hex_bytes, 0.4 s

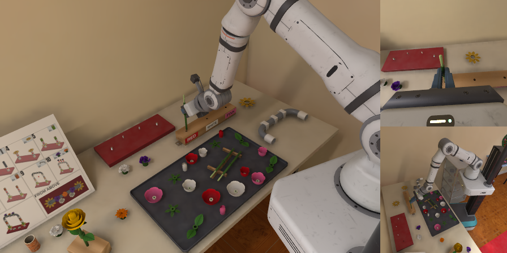R -58 682 933, -51 63 58, 75 -1 66, 6. Base. Camera 1553, -4 63 77, 100 6 0

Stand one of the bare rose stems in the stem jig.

7A67F8857800800800FF4800800800
